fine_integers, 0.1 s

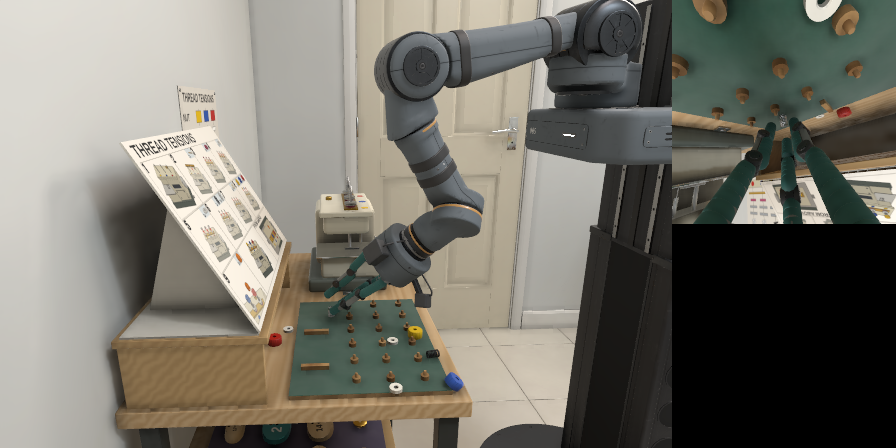R 550 53 43, 66 -35 -67, 11 92 -37, 25. Base. Camera 561 832 413, -2 -96 -26, -100 2 -2
54957,5275,4323,-468,23554,-5115,2544,0,0,0

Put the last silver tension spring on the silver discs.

55727,4905,3527,574,23693,-5494,2547,1,-2,0
